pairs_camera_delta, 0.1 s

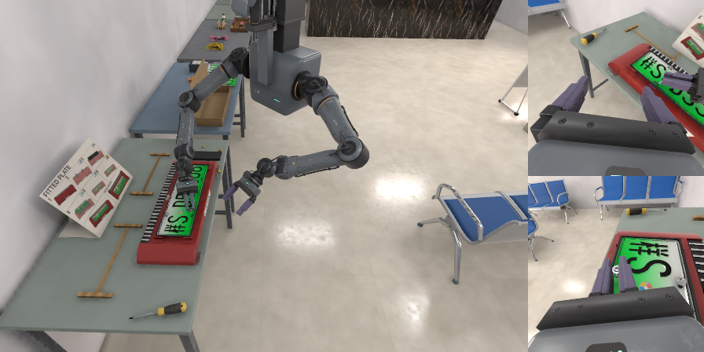R -332 141 1344, 24 88 -40, -96 14 -26, 15. L -130 120 1240, -67 74 -5, -62 -52 59, 94. Base. Camera 1100, 1 -76 -66

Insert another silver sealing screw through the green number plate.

R: position x=+3 y=+8 z=-4 rotation rx=-0.1 ry=+0.0 rz=+0.1 grip=-15 | L: position x=+0 y=+0 z=+0 | base forward=+0 left=+0 turn_left=+0.0
